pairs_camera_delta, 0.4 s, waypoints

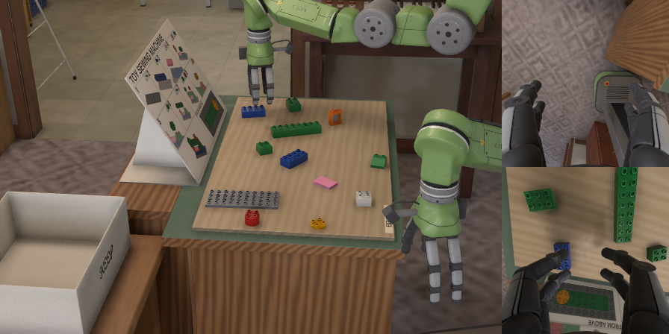R 26 -190 2024, 3 88 47, 12 46 -88, 49, tips 18 -33 146, 18 32 147, -18 32 147, -18 -32 147. L 306 177 1321, 2 88 48, -14 -47 87, 126, tips 18 74 147, 18 -74 147, -18 -74 147, -18 74 147. Base. Camera 891, -2 -88 -48

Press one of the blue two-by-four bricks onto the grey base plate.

R: position x=-18 y=-9 z=+50 rotation rx=+0.5 ry=-0.2 rz=+0.5 grip=+1 thumb thumb_x=+0 thumb_y=+0 thumb_z=+0 index index_x=+0 index_y=+1 index_z=+0 middle middle_x=+0 middle_y=+1 middle_z=+0 ring ring_x=+0 ring_y=-1 ring_z=+0 | base forward=+0 left=+0 turn_left=+0.0
